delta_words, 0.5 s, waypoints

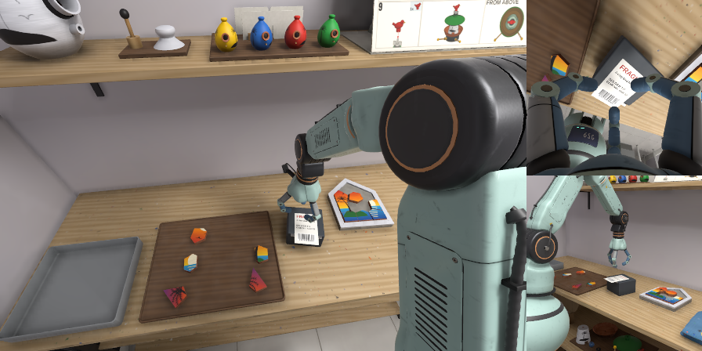R 115 578 419, -2 100 0, 100 2 7, 51, tips 0 -34 135, 29 17 134, -29 17 135. Base. Head -8 45. Camera 717, 0 71 71, 100 0 0

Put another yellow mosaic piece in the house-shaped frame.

R left 101 down 36 near 74 tipaway 0 open 1t500500500i500500500m500500500 B500500500
